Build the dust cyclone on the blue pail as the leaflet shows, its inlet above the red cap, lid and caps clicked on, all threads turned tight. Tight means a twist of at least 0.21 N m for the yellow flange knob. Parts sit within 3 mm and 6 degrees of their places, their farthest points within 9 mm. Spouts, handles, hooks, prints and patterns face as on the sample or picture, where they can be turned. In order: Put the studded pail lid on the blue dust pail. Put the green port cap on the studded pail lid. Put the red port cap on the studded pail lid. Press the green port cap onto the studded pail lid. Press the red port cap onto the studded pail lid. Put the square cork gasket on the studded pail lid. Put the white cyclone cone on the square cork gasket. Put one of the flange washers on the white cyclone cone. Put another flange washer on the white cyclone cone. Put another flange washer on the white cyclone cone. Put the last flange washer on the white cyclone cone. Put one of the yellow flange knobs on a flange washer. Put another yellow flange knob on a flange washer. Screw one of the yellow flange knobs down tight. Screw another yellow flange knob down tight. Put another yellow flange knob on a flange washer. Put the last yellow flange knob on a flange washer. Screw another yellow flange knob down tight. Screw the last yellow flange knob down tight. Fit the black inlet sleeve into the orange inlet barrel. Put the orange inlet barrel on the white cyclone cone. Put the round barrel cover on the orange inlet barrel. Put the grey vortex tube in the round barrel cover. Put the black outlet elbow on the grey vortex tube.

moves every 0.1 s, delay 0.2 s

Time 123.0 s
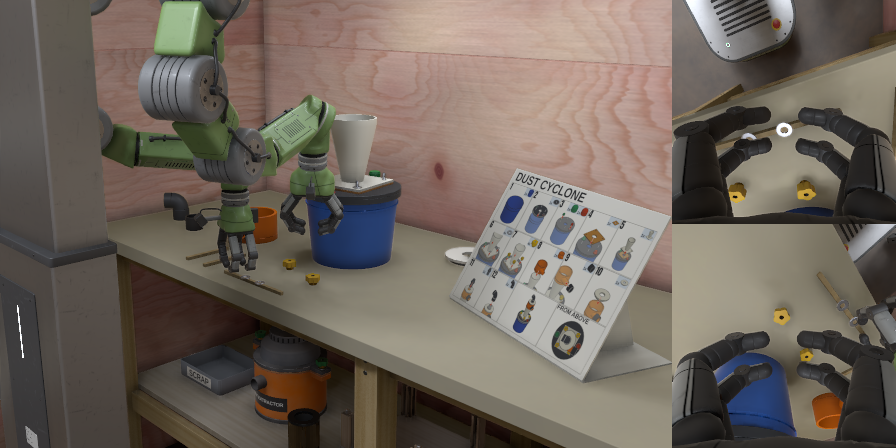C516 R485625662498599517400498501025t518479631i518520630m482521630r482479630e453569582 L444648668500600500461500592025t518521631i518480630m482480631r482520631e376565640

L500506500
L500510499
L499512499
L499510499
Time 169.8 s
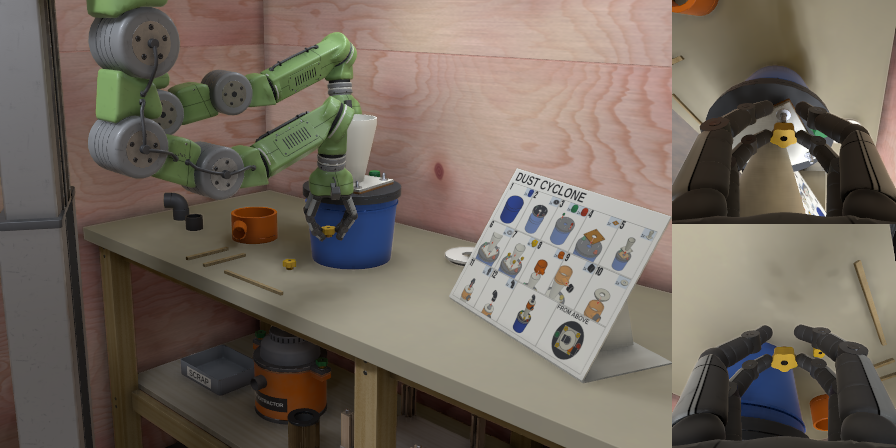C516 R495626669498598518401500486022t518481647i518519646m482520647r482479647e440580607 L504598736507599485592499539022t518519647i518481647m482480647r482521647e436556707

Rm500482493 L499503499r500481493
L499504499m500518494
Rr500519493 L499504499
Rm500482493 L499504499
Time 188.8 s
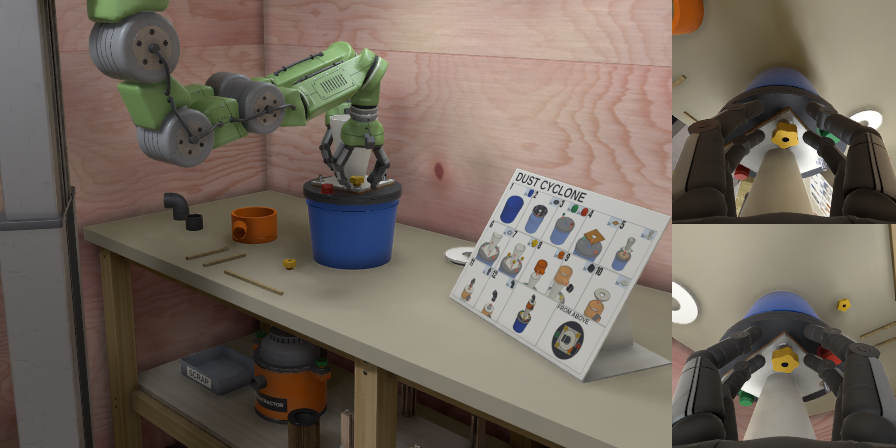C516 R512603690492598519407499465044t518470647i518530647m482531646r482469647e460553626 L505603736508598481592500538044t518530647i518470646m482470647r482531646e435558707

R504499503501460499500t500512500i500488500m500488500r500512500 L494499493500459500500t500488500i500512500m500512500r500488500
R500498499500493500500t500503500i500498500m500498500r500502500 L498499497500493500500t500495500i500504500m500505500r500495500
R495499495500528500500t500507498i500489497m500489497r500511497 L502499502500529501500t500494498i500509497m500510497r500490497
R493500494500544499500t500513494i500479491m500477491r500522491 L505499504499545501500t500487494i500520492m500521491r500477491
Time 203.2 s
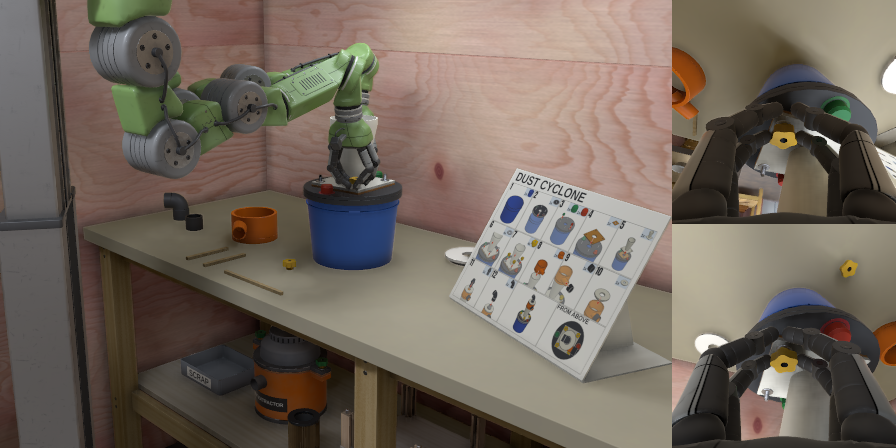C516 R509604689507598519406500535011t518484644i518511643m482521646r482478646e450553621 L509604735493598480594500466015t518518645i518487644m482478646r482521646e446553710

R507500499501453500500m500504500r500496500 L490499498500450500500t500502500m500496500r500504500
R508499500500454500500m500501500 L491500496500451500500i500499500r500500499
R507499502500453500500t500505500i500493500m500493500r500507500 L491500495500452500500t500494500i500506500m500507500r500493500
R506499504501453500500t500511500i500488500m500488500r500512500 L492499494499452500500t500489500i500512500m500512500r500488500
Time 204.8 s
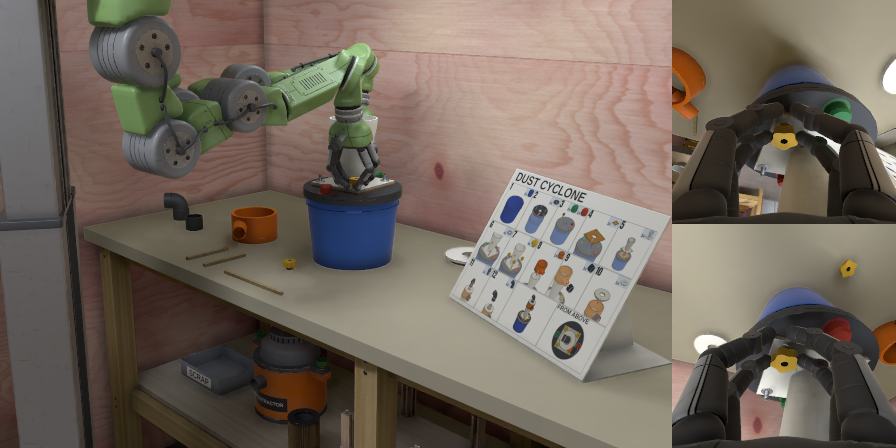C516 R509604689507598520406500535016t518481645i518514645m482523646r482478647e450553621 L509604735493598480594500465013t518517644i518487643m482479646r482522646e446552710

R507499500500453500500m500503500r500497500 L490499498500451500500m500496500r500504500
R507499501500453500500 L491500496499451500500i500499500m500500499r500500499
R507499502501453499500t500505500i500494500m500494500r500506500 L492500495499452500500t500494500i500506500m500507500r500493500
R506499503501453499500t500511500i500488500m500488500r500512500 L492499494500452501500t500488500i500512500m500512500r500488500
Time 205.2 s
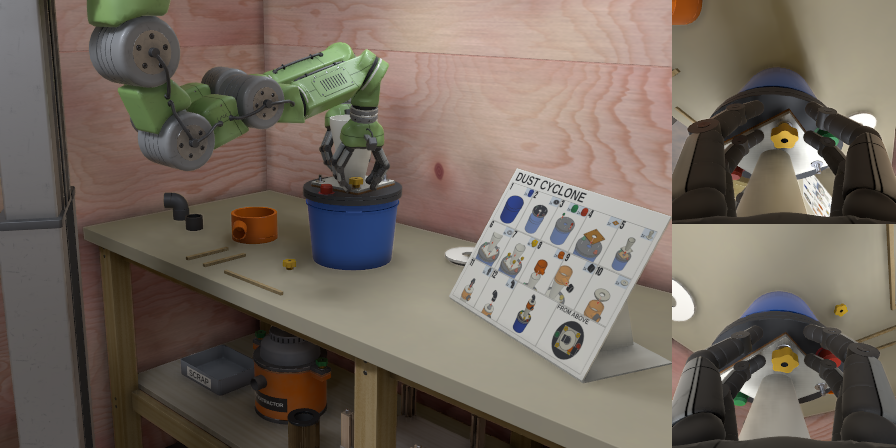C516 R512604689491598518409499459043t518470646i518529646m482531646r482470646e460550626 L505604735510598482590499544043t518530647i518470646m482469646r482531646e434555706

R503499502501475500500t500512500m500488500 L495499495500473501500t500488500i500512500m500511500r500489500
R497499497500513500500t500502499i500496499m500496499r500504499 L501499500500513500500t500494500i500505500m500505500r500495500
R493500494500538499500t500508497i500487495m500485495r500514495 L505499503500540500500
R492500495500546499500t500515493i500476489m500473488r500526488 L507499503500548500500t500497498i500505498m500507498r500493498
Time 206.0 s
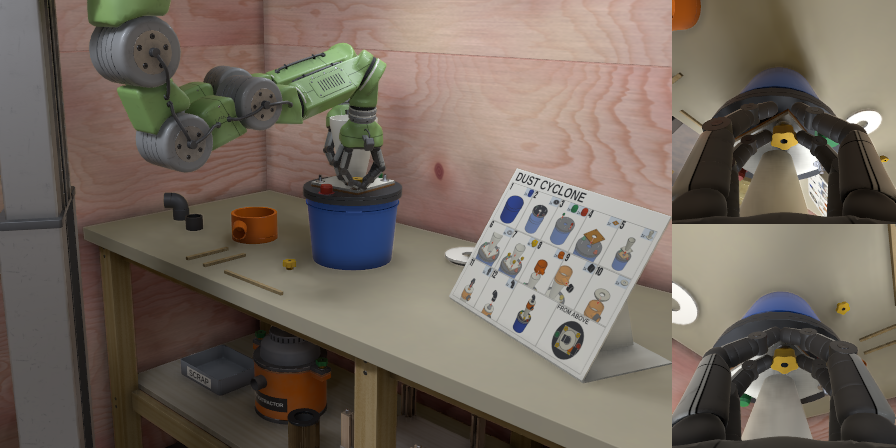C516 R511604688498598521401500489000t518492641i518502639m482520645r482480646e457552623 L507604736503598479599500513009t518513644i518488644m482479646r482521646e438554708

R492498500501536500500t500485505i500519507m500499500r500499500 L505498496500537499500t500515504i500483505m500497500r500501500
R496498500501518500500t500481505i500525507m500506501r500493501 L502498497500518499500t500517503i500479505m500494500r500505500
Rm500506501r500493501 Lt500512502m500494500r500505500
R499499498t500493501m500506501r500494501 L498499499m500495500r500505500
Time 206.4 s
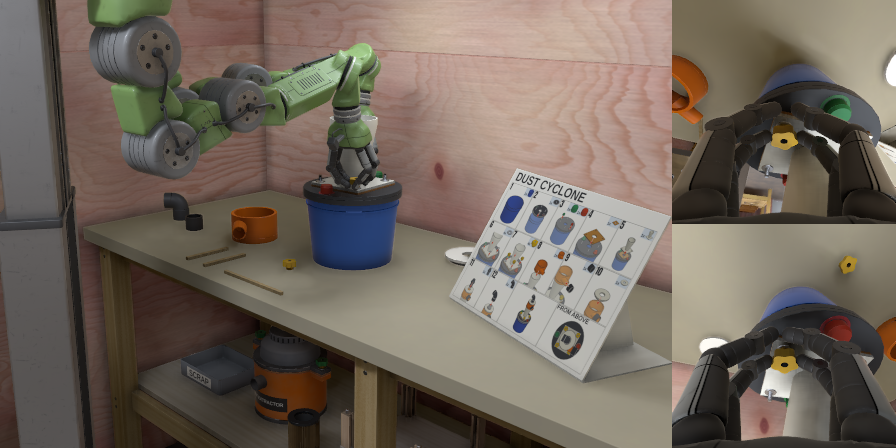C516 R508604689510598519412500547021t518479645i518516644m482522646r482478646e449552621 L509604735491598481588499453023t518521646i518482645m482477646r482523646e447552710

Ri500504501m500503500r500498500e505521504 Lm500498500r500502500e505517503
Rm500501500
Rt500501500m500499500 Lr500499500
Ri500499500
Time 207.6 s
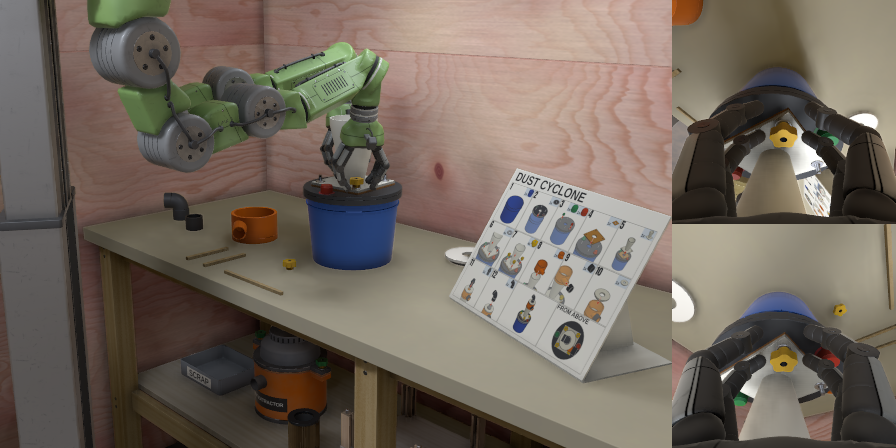C516 R512604688491598518409499459042t518471646i518529647m482529647r482470647e460554626 L505604735509598482590500543042t518529646i518471646m482471646r482529646e434554706

R502499501501475500500t500511500i500489500m500489500r500512500 L496499496t500489500i500511500m500511500r500489500
R497499497500513500500t500506498i500490497m500490497r500510497 L501499501500513500500t500497499i500505499m500506499r500494499
R493499494500538499500t500512494i500480491m500479491r500522491 L505499503500540500500t500492497i500514495m500514495r500484494
R492499494500546499500t500519491i500471485m500469484r500533484 L506500503500548501500t500485493i500524489m500527488r500473488
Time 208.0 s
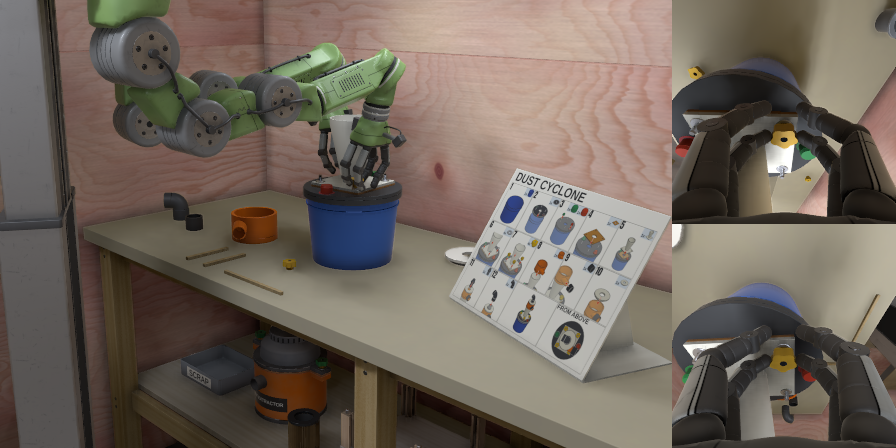C516 R513603689484598514430499429022t518481646i518519647m482521647r482477647e466551630 L504604734515598487567500574023t518519646i518480646m482479647r482522647e429555702

R491499496500548500500t500516493i500477488 L507499501500548500500t500481491i500528486m500533484r500467484
R491499497500548500500t500508496i500488494 L507498500500548500500i500518490m500532484r500468484
R491498498500547500500t500505498i500492497m500473488r500528487 L507498499500548500500t500494497i500509495m500529486r500472487
R491498500500547501500t500496502i500505503m500486495r500516494 L507498497500548500500t500504501i500496502m500516494r500484494
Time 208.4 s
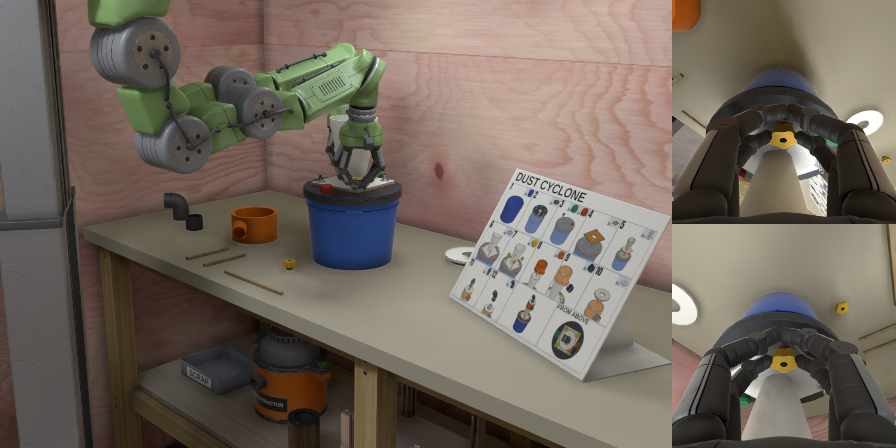C516 R510604688498598521401500490000t518492641i518502639m482519646r482479646e457556624 L507604735502598480599500512000t518508641i518497639m482480646r482520646e438553708

R494499500500526501500t500486504i500518506m500500499r500501499 L503498497500526499500t500514505i500482507m500501500r500499500
R501499497500488500500t500479505i500528507m500510501r500491501 L497498499501488499500t500522505i500472508m500491501r500509501
R505499497500462500500i500523505m500510501r500490500 L492499500501461499500t500518504m500490501r500510501
R507499498500453500500m500510501r500491500 L490499499500452500500i500486502m500490500r500511500
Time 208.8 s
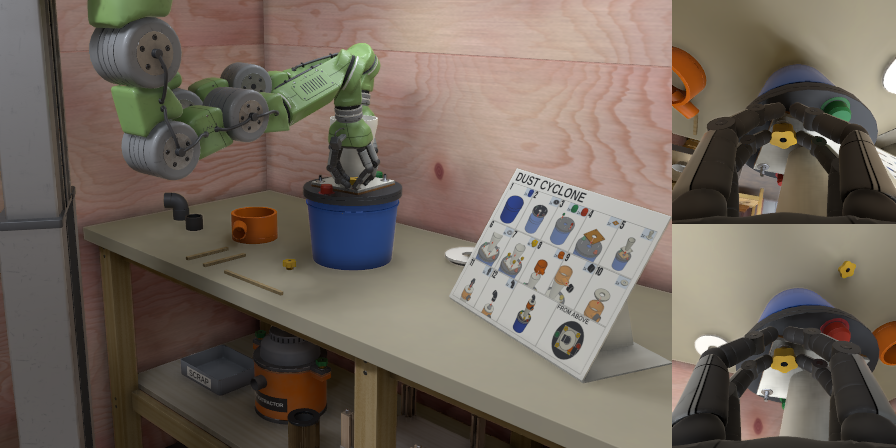C516 R509604688506598520404500529022t518479645i518517645m482522646r482477646e451557622 L509604735494598481596501472021t518521645i518483645m482477647r482522646e445552710

R508499499500452500500m500504500r500496500 L490499498500451500500t500502500i500495500m500496500r500504500
R508499501501453500500t500500499i500501500r500499500 L491500496500451500500
R507500502501453500500t500507500i500494500m500493500r500506500 L492500495500452500500t500494500i500507500m500508500r500493500
R506499503501453500500t500512500i500488500m500488500r500512500 L492499494500453500500t500489500i500512500m500512500r500488500
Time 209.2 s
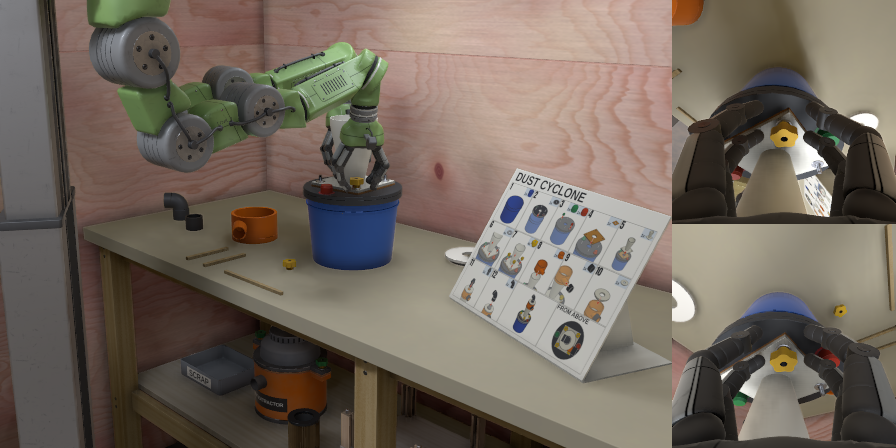C516 R512604688491598519408499460044t518470647i518530647m482531647r482469646e460554626 L505604735509598482590500543044t518530646i518470647m482469647r482531647e434554706

Rt500511500m500488500r500512500 Lt500488500i500512500m500512500r500488500
R497499497500512499500t500503499i500495499m500495499r500504499 L501499500499512500500t500496499i500506499m500506499r500495499
R493500494500539499500t500510496i500485494m500485494r500515494 L505500503500539500500t500491496i500515494m500516494r500484494
R491500494500547500500t500517492i500476488m500474488r500527488 L507499503500548500500t500484492i500525488m500527487r500472487
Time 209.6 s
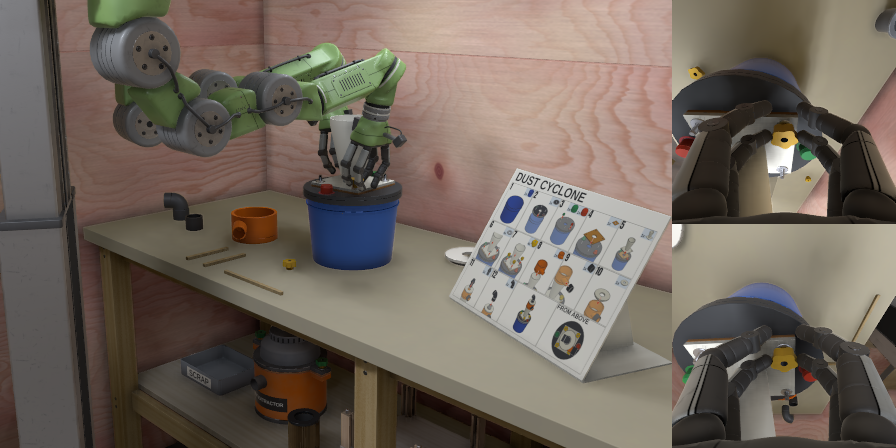C516 R513603689486598515425499434022t518481646i518519646m482522647r482478647e464551629 L504604734514598485573500569021t518519646i518481647m482479647r482523647e430555703

R491499496500547500500t500520491i500472486m500469485r500532485 L507499501500549500500t500483492i500525487m500530485r500470486
R491499497500547500500t500512494i500482491 L507498500500548500500t500489495i500516492
R491499498500547500500t500506497i500490495m500473488r500527488 L507498499500548500500t500495498i500508496m500526488r500473488
R491499500500548500500t500496501i500504502m500485495r500515495 L507498497500548500500t500505502i500495502m500514495r500485495
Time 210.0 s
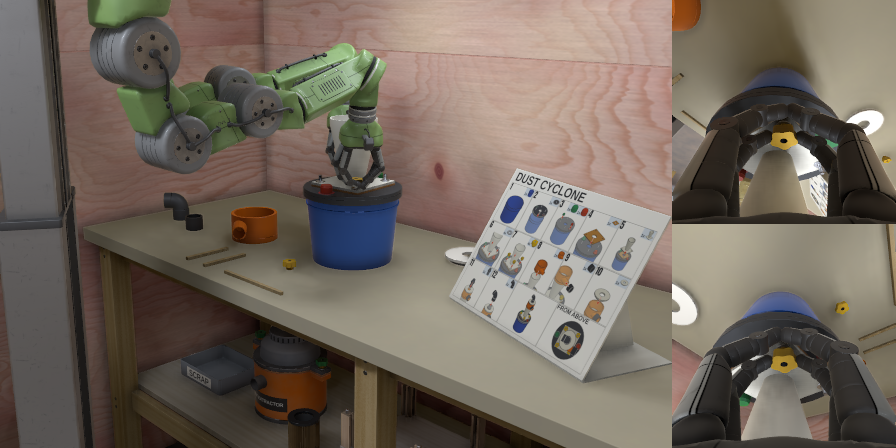C516 R510604688500598521400500498000t518492641i518503639m482520645r482480646e455556622 L507604735500598479600501504000t518508641i518497639m482480646r482521646e441553709

R495499500500526500500t500486504i500518506m500499500r500501500 Lt500514504i500482506m500500499r500499499
R501499498500488501500t500478505i500528507m500509501r500491501 L497498499501488499500t500521505i500473507m500490501r500508501
R506499497500462501500m500510501r500490501 L492498500501461499500m500490500r500510500
R507499498500453500500i500514502m500510500r500490500 L490499499500452499500m500491501r500509501
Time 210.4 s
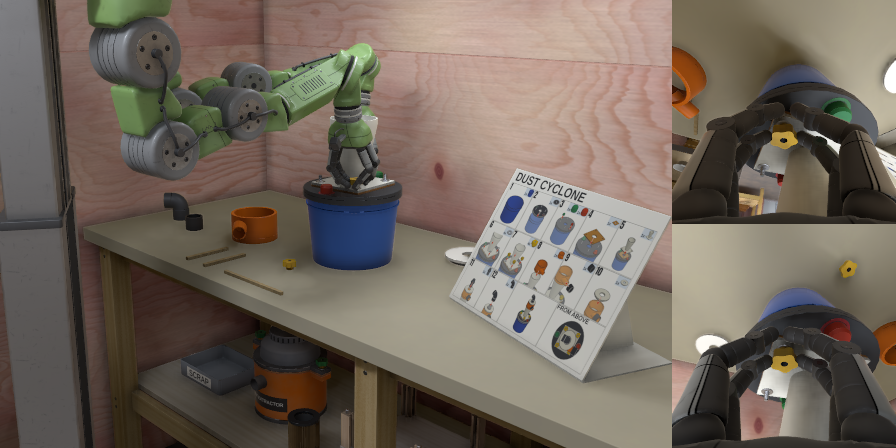C516 R509604688506598520404500529021t518480645i518517645m482522646r482477646e451556622 L509604735494598481596501472022t518521645i518483645m482477646r482523646e445552710

R507499500500452500500t500497500i500505500m500504500r500496500 L490500498500451500500m500496500r500504500
R507499501500453500500i500501500 L491499497500452500500t501500500i500499500m500499500
R507499502501453500500t500506500i500494500m500493500r500507500 L492499495500452500500t500494500i500507500m500506500r500494500
R506500503501453500500t500512500i500488500m500488500r500512500 L492499493500452500500t500488500i500512500m500512500r500489500
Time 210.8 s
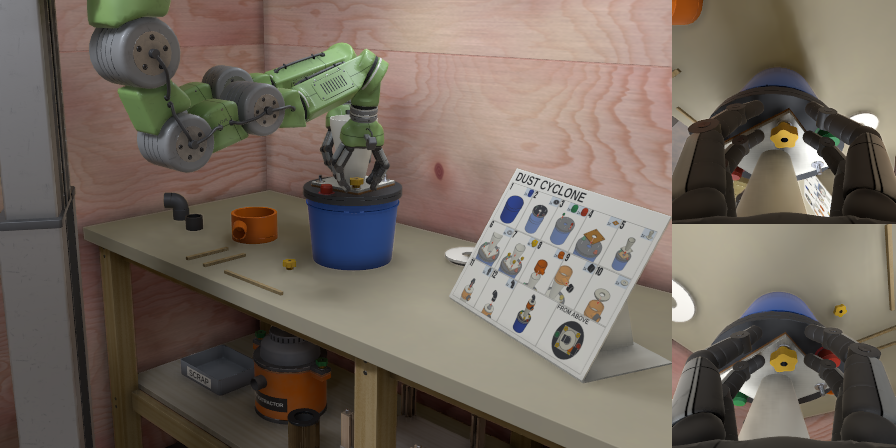C516 R512604688493598519405499468045t518470647i518530646m482531646r482469646e458554624 L506604735507598481594500535044t518530647i518470647m482469647r482531646e437553707

Rt500512500i500488500m500488500r500512500 L495499495500474500500t500488500i500512500m500512500r500488500
R497498497500512499500t500504499i500495499m500495499r500505499 L501499500499513500500t500495500i500505500m500505500r500495500
R493499494500539499500t500509496i500485494m500484494r500516494e483515486 L505500503499539501500m500502500r500499500
R492500494500547499500t500516492i500475488m500472487r500528487 L506500503500547500500t500497499i500505498m500507498r500493498
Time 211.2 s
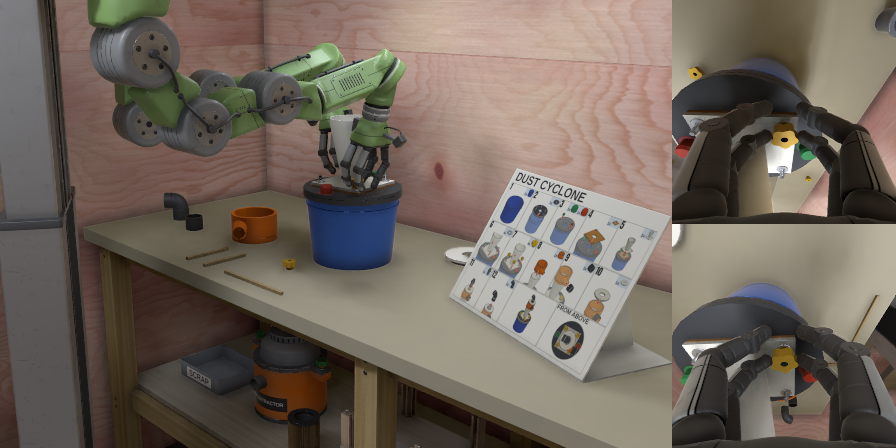C516 R513604689486598515425499434022t518481646i518519646m482522647r482478647e464551629 L504604734514598485573500568021t519518647i518482647m482479647r482523647e430555703

R492499495500547500500t500519491i500472486m500468484r500533484 L507499502500549500500t500492497i500512496m500514496r500486496
R491498497500547500500i500482491 L507498501500549500500t500487495i500518493m500521492r500479493
R491499499500547500500t500507497i500491495m500472487r500529487 L507499499501548500500t500492496i500512495m500518493r500482493
R491498500500548500500t500496501i500504502m500485494r500516494 L507498497501547499500t500503500i500497500m500509496r500492497
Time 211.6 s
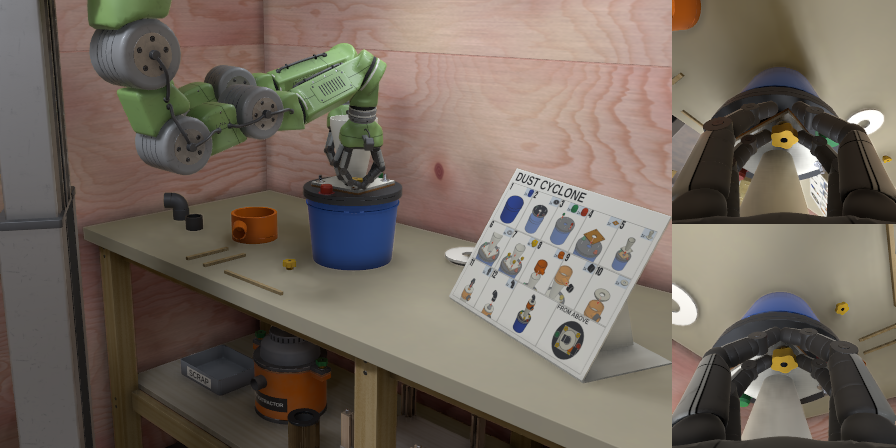C516 R510604688500598520400500498000t518492641i518502639m482520646r482480646e455556623 L507604735500598479600501503004t519511644i518491643m482479647r482521647e441552709

R492498500500537500500t500485505i500520507m500500499r500500499 L505498497500537499500t500515503i500482504m500498499r500502499
R496498499500518500500t500481505i500525508m500506501r500494501 L503498498500518500500t500517504i500479505m500494500r500505500
Rm500506501r500493501 Lm500494500r500505500
R499499498t500493501i500510502m500506501r500494501 Lm500495500
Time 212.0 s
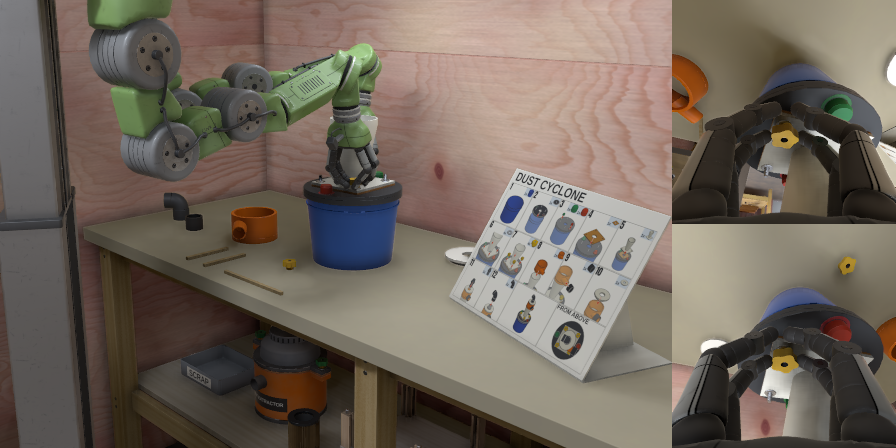C516 R508604688510598518412500548022t518479645i518517645m482523646r482477646e449557622 L510604735489598482588501453023t519521646i518482645m482477646r482524646e448552710

Rm500502500r500498500 L498500498m500498500r500502500
R500500498501489500500t500497500i500504500m500503500r500497500e502499501 L497500499500489499500t500503500i500496500m500497500r500503500e496507501
R503499496501470500500t500498500i500503500e504498499 L494499500500471499500t500503500e488514501
R506499496500457500500 L491499500500458499500e481513499
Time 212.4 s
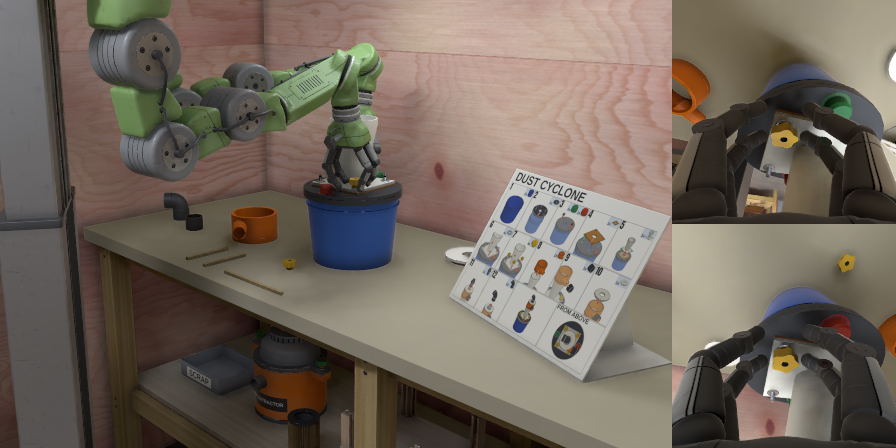C516 R508604688509598518411500546039t518472646i518527647m482527647r482473647e449557622 L510604734490598482589501455036t519526647i518474647m482473646r482527646e448552710

R507499498500453500500 L490499499500453499500
R507499499500455500500 L490499498499452500500
R507499500501455500500 L491500496499452500500
R506499502501455500500t500505500i500493500m500494500r500506500 L492499495500453500500t500494500i500505500m500505500r500495500
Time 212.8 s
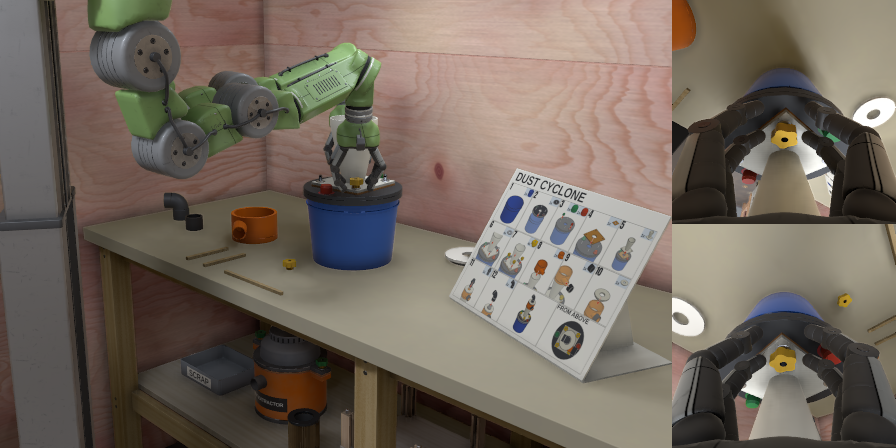C516 R511604688495598520403500478043t518471646i518530647m482529647r482471647e457554623 L506604735506598480597499525042t519529647i518471646m482471646r482529646e437557707

R506499503501455500500t500511500i500488500m500489500r500512500 L492499494500453500500t500488500i500511500m500511500r500489500
R503499501500476499500t500512500i500488500m500489500 L495499496499474500500i500512500m500512500r500488500
R497498497500512499500t500506498i500490497m500491497r500510497 L501500500499512500500t500494498i500509498m500509498r500491498
R493499495500537499500t500510495i500481491m500481492r500521491 L505500503500539501500t500489494i500518492m500519492r500480491
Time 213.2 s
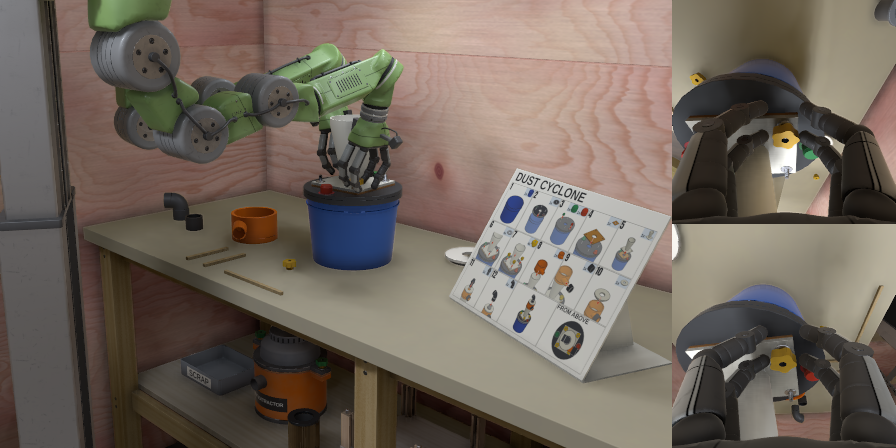C516 R513604689484598515429499429029t518478646i518522647m482523647r482477647e464551628 L504604733517598487567499574028t519521647i518477647m482477647r482524647e429559703

R492500495500544500500t500516492i500474486m500471486r500531485 L506499503501548501500t500484491i500525487m500528486r500471486
R492499496500545500500t500513494i500480489m500473487r500530486 L507499502501548500500t500487494i500519491m500526488r500473488
R491498497500545500500i500490495m500472487r500530486 L507498500500548499500i500509496m500526488r500473488
R491498498500545500500t500504498i500495498m500475489r500527488 L507498499500548499500t500497499i500504498m500524490r500476490
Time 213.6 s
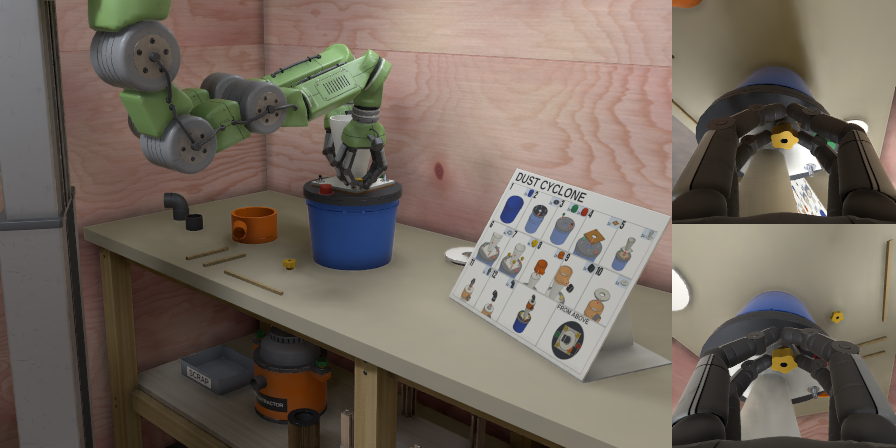C516 R511604688496598520402500481000t518491641i518502638m482520646r482479646e456554623 L507605735504598480598500520000t519508641i518497639m482480646r482521645e438557708

R491498499500545500500t500495501i500507503m500487495r500515494 L507498497501547500500t500506503i500494503m500512496r500487496
R495498499500525500500t500486504i500519507m500500499r500501499 Lt500515505i500482506m500499500r500499500
R501498498500489500500t500480505i500527507m500509501r500491500 L497498499500488499500t500521505i500474507m500491501r500508501
R505498497501464500500m500509501r500490500 L492499500500461499500t500516503i500479505m500490501r500510501
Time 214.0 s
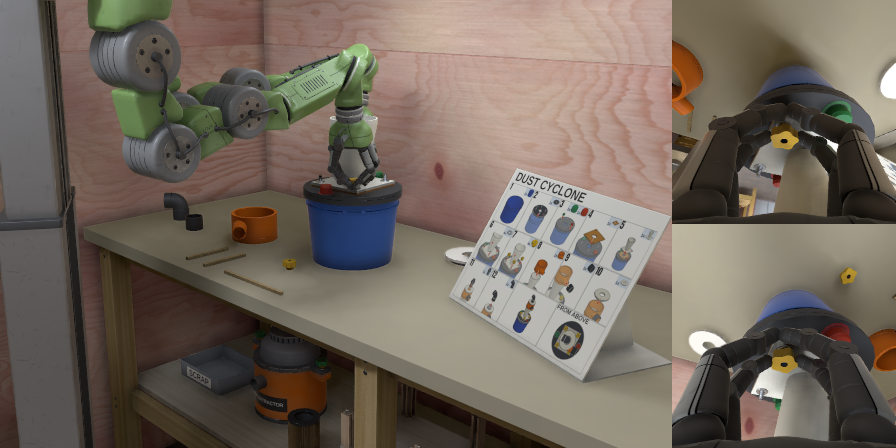C516 R508604688508598519407500536000t518488642i518505640m482521646r482479646e450555621 L509604735492598481593500462001t519511643i518494641m482479646r482521646e446555710

R506499498501455501500i500513502m500509501r500490501 L490499500500453500500m500491501r500510501
R507500499500454500500t500498500m500504500r500496500 L490499499500452500500m500497500r500504500
R508500500500455500500i500501500m500501500r500500501 L491500497500452500500
R507499502501455500500t500506500i500494500m500493500r500506500 L491500495500452500500t500494500i500507500m500507500r500493500
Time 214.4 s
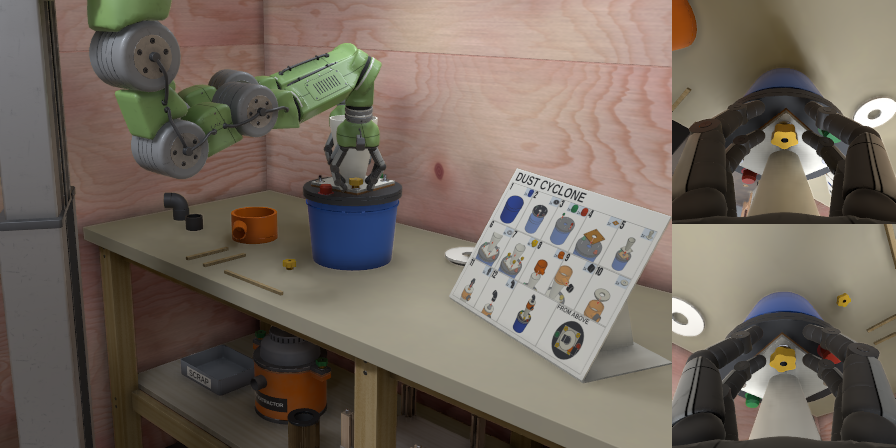C516 R510603687496598521401499486043t518470646i518529646m482530647r482470646e455555622 L507604735504598480599500515042t519529647i518471647m482469647r482531647e440556709

R505499503501455499500t500511500i500488500m500488500r500512500 L492499494499453500500t500488500i500512500m500512500r500488500
R502499501500476499500t500511500m500488500r500512500 Lt500488500m500512500r500488500
R497499497500512500500t500503499i500494498m500494498r500507498 L501499500500513500500t500496499i500506499m500506499r500494499
R493499495500537500500t500509496i500485494m500484493r500517493 L505499503501539500500t500491496i500515494m500515494r500484494
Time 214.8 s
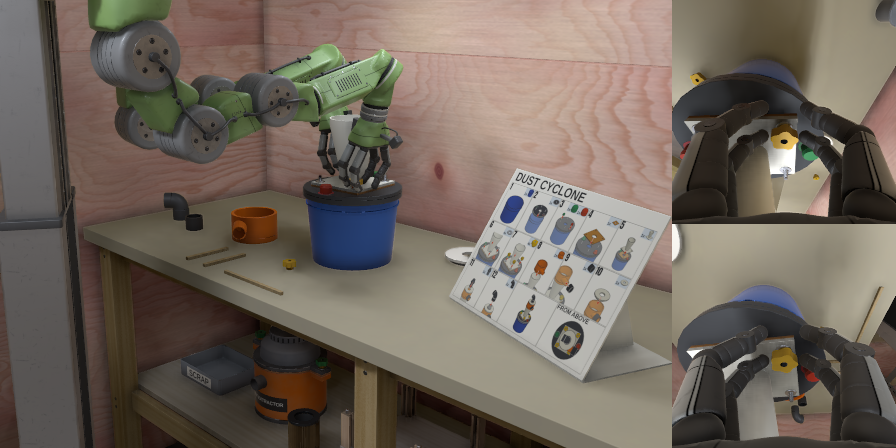C516 R513604689485598515430500429028t518478646i518522647m482523647r482476647e464551628 L504604734516598486567500574028t519522647i518478647m482477647r482524647e429558703

R492500495500545500500t500516492i500475488m500472487r500529486 L506499503500547500500t500485492i500524488m500526488r500474488
R492499496500545500500t500520490i500472485m500467483r500535482 L507499501500548500500t500486494i500521490
R491498497500545500500t500514494i500481490m500466483r500535483 L507498500501548500500i500511495
R491498498500545500500t500508496i500489494m500469485r500531485 L507498498501548500500t500497499i500504498m500522491r500478491
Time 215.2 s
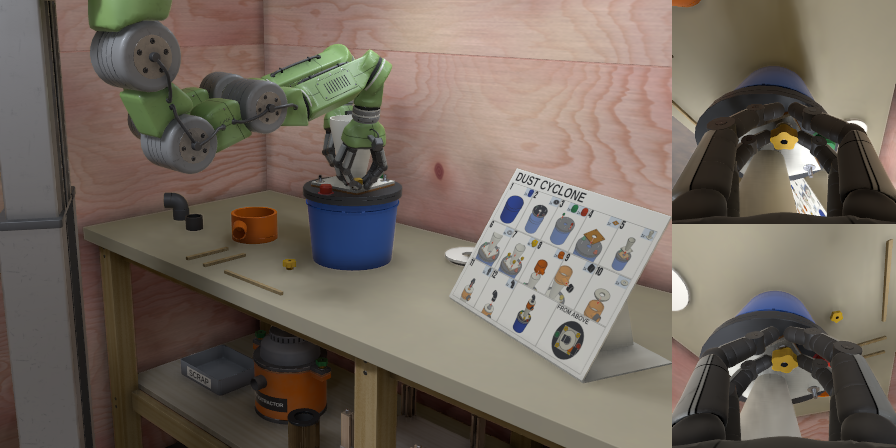C516 R511604688494598520404499473000t518491641i518504639m482521646r482479646e459553624 L506605735506598480596500529000t519509642i518496640m482480646r482521646e435557707

R491498500500545500500t500497502i500503502m500483494r500517494 L507498497501548499500t500506502i500493503m500511496r500489496
R494498500500525500500t500485505i500518507m500498500r500501500 L503498497500526499500t500514504i500482506m500500499r500499500
R501498498500488500500t500478505i500528507m500508501r500491501 L496498499500488500500t500520505i500474507m500491501r500509501
R506498497500463500500m500509501r500490501 L492498500500462500500i500479504m500489500r500509500
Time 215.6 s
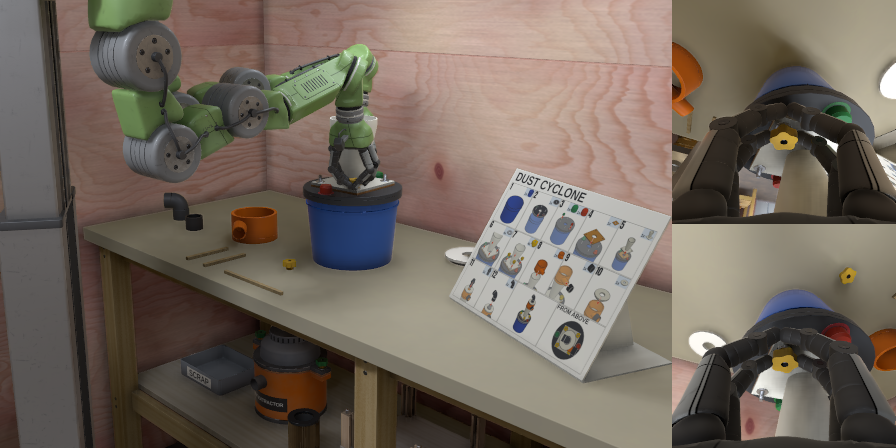C516 R508604688507598519407500536000t518490642i518504640m482521646r482479646e450555621 L509605735492598481593500462001t519511643i518494641m482480646r482521646e446554710

R507499497501456500500i500514502m500510500r500490500 L490499500500453499500t500508501r500509500
R507500499501455500500m500504500r500496500 L490499498500452499500m500496500r500504500
R507500501500455500500 L491499496500452500500i500499500r500501500
R506499502500455500500t500506500i500494500m500493500r500507500 L492500495499453500500t500493500i500506500m500506500r500494500
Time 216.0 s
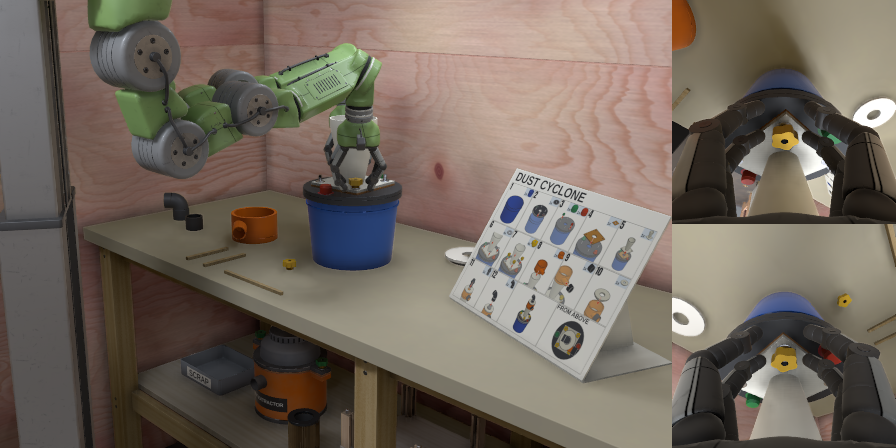C516 R511604687495598521403500477044t518470646i518530646m482531647r482469647e457554623 L506604735506598480597499525042t519529647i518471646m482469646r482531646e437556707

R506499503501456500500t500511500i500489500m500488500r500512500 L492500494499453500500t500488500i500512500m500512500r500488500
Rt500512500i500488500m500488500r500512500 L495499496499474500500i500512500m500512500r500488500
R497499497500511499500t500503499i500495499m500495499r500505499 L501499500500512501500t500495500i500505500m500505500r500495500
R493499494500537499500t500509496i500486494m500484494r500515494 L505499503500539501500r500499500
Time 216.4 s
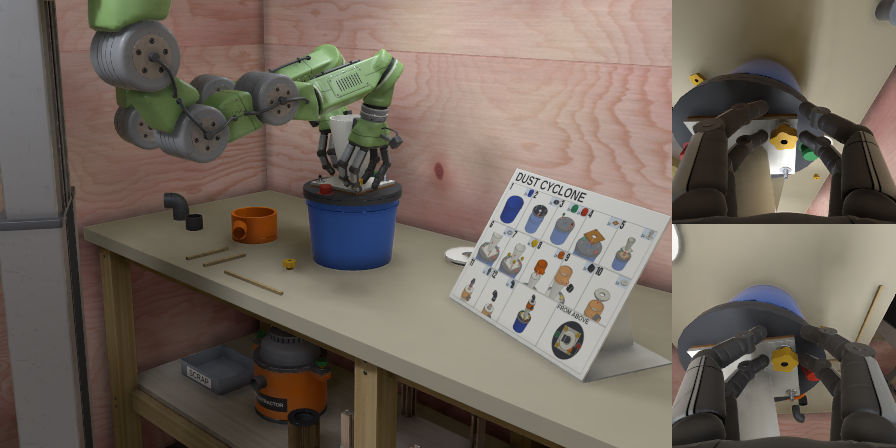C516 R513604689484598515429499429030t518477646i518523647m482524647r482477647e464550628 L504604734517598487567499574027t519521647i518478647m482476646r482524647e429558703

R492499494500545500500t500516492i500476488m500473487r500527487 L506499503500547500500t500497499i500504499m500506498r500493498
R492499496500545500500t500521491i500471485m500467483r500534483 L507499502501548500500t500492497i500511496m500514496r500486496
R491498497500545500500m500466482r500534482 L507499500501548500500t500488495i500518493m500520493r500480493
R491498499500545500500t500508496i500488494m500469485r500531485 L507499498500548500500t500492497i500512495m500517494r500483494
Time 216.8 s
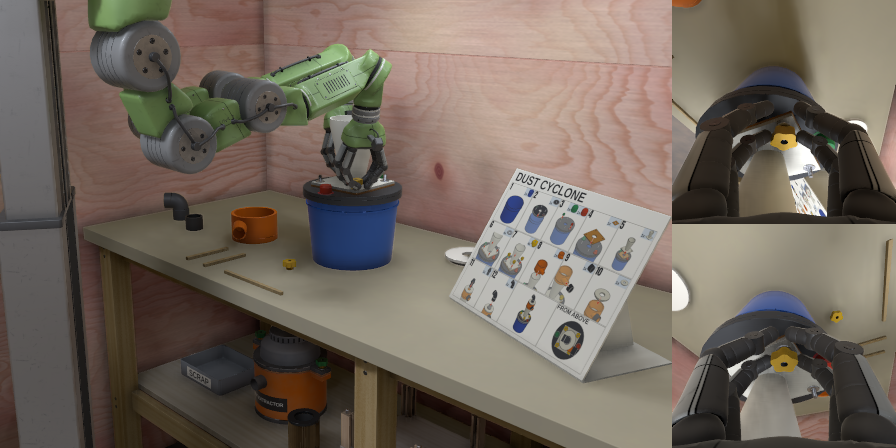C516 R511604688494598520404499473000t518491641i518504639m482520646r482480646e459553624 L506605735506598480596500529018t519516646i518483646m482479646r482522647e435556707

R491498500500545500500t500497501i500503502m500483494r500517494 L507499496500548499500t500504500i500497500m500507497r500491497
R493498500500535500500t500485505i500519507m500499500r500499500 L505498496501537499500t500515503i500483504m500497499r500501499
R496498500500517500500t500481505i500525507m500506501r500494501 L502498497501518500500t500517503i500480505m500494500r500505500
Ri500521506m500506501r500493501 Lm500494500
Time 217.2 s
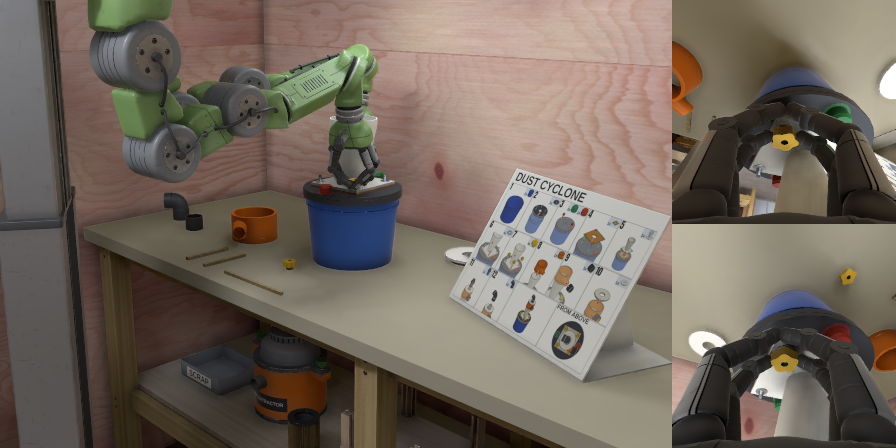C516 R508604688508598519407500537000t518490642i518504640m482521646r482480646e450555621 L509605735492598480592500461003t519511644i518492642m482479646r482522647e446554710

Rm500506500r500494500 L498499498500501499500t500506501r500504500
Rm500503500r500497500 Lr500501500
Ri500501500m500501500 L499499499
R502500498500487501500t500497500i500503500m500502500r500498500 L497499499500486500500t500503500i500496500m500497500r500502500
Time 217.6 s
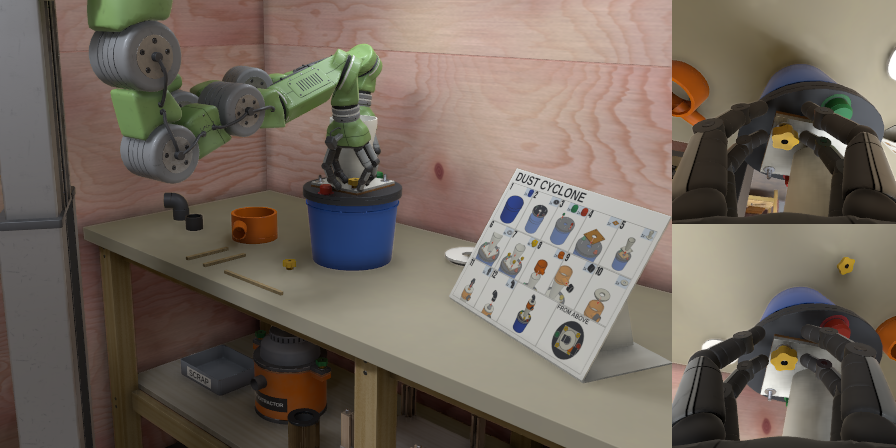C516 R508603688509598518411500545038t518473646i518527647m482527646r482473646e449554621 L509604735491598482588499452035t519526646i518475647m482474646r482527646e448554710

R506500497500463501500t500498500 L493498499500463500500
R507499497500453500500 L491498499500453501500
R506499496501460499500 L491498498500456501500
R503499497501474500500 L491499498500460500500r500501500
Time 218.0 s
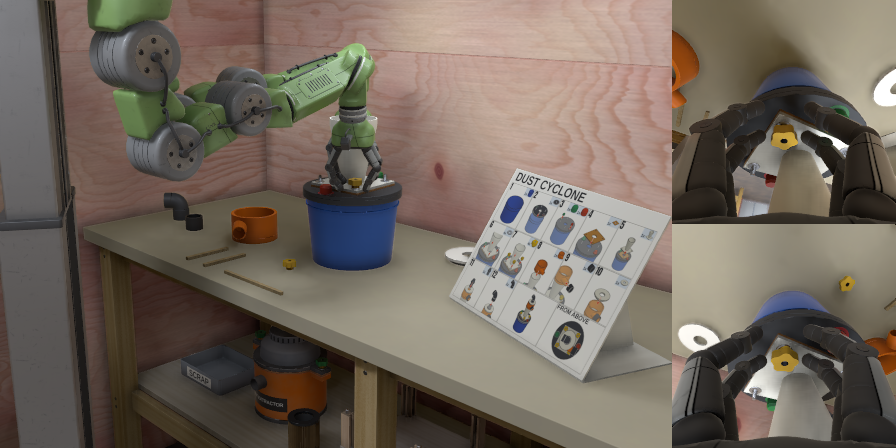C516 R509604687501598520401499512043t518470646i518529647m482529646r482471646e452554621 L508604735498598480599499485041t519529646i518471647m482471646r482528647e444554709

R501499498501489500500 L492499497500462500500
Rt500505500i500494500m500495500r500505500 L493499496500463500500t500495500i500506500m500505500r500494500
Rt500511500i500488500m500489500r500511500 L493499495500463500500t500489500i500511500m500511500r500489500
Rt500511500i500488500m500488500r500512500 L496499497500480500500t500489500i500512500m500511500r500488500
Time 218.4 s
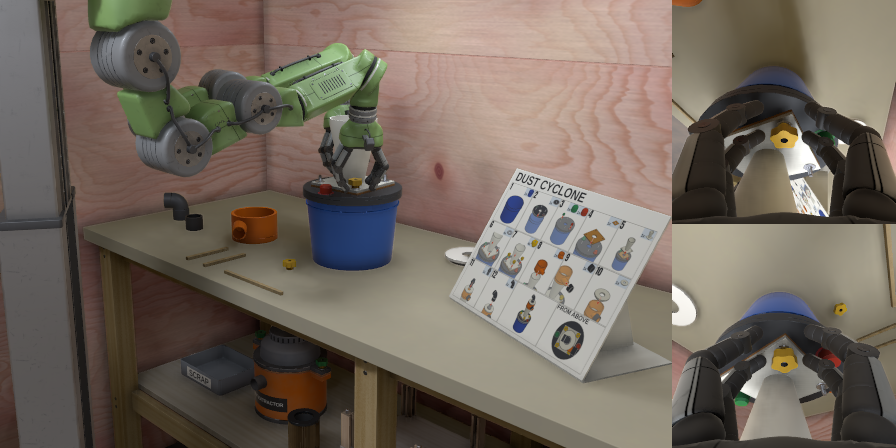C516 R511604687495598521402499480043t518471646i518529647m482529646r482471646e457553623 L505604734509598482590500544042t519529646i518470647m482471646r482529647e435555706

Rt500503499i500494498m500494499r500506499 L501499500500510500500t500497499i500506499m500505499r500495499
Rt500509497i500485494m500484494r500517494 L504500502500531500500t500493497i500514495m500513495r500484494
Rt500516493i500475488m500473487r500528487 L506500502500538500500t500486493i500523488m500525488r500472487
Rt500520491i500473486m500468484r500533484 L506499500500538500500t500482491i500527486m500530485r500468484
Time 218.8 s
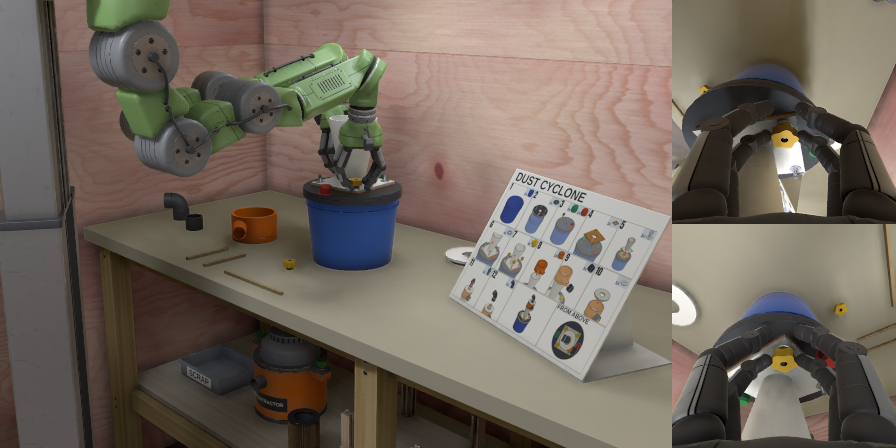C516 R511604687495598521402499480019t518481645i518516645m482521646r482478647e457554623 L505604734510598482588500548019t519519645i518483645m482479646r482522647e434556705

Rt500512494i500483491r500531485 L505499499500538500500i500518490m500531485
Rt500506497i500491495m500472487r500528487 L505498498500538500500t500494497i500509495m500527487r500472487
Rt500496501i500505502m500485494r500515494 L505498497500538500500t500504501i500495502m500515494r500484494
Rt500485504i500520507m500500499r500499500 L504498497501530500500t500515505i500480507m500499500r500501500
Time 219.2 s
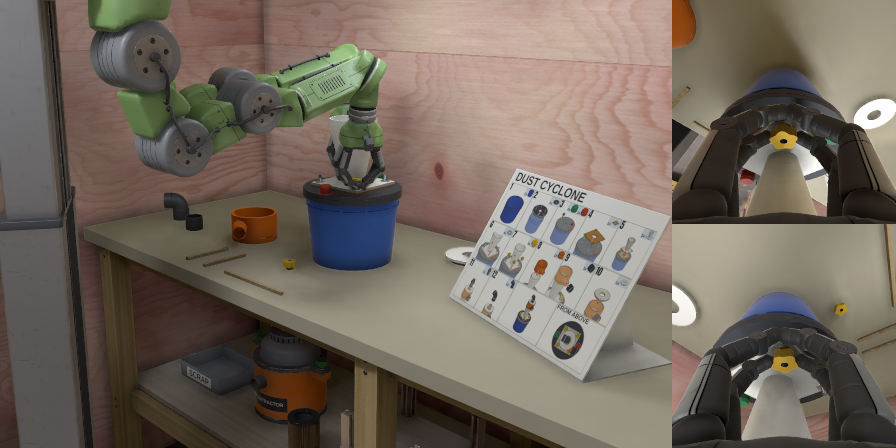C516 R511604687495598521402499480000t518491642i518502639m482520646r482480646e456554623 L508604735498598479600500493000t519509641i518498639m482480645r482520645e442554709

Rt500482505i500525508m500506501r500494501 L501498498501516499500t500518505i500475508m500494501r500506501
Rm500506501r500493501e503514503 Lm500493501r500507501e505513503
Ri500510502m500505501r500493501 Lm500494501r500506501
Rm500502500r500497500 Lm500498501r500502501
